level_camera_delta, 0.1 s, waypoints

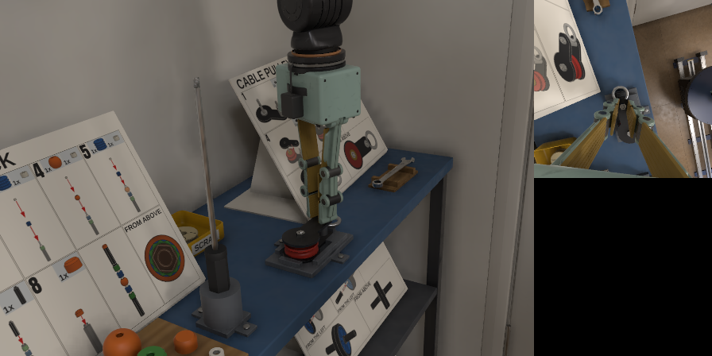R 65 426 899, 0 100 0, 55 0 -84, 20. Camera 495, -3 38 92, 100 7 0

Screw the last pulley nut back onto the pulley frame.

R500500500500441500500
